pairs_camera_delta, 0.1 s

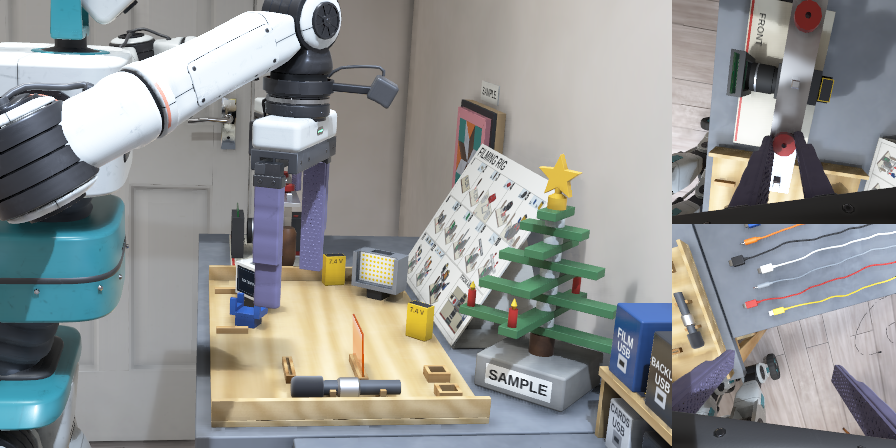R -46 53 972, -5 97 24, -28 21 -94, 128. L -95 -77 1837, -5 97 24, 90 -6 43, 27. Base. Camera 535, 5 -97 -24

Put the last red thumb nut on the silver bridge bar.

R: position x=+0 y=+0 z=+0 | L: position x=+0 y=+1 z=+0 rotation rx=-1.4 ry=+26.7 rz=+6.5 grip=-13 | base forward=+0 left=+0 turn_left=+0.0
